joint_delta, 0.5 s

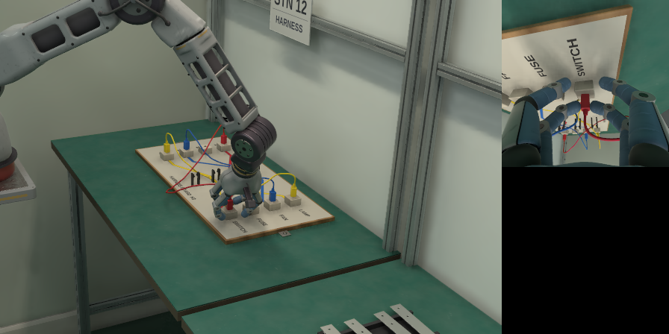R joints 31 55 92 -146 -51 -49, 785 -199 46, 6 48 -88, -99 15 1, 39, tips 18 -27 146, 18 27 146, -18 13 140, -18 -14 141. Torso joints 473. Base. Camera 53 -1577 817, 45 80 -39, 88 -48 4

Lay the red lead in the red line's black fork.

R516476489479465514501t500500500i500500500m500514506r500488505 B500500500
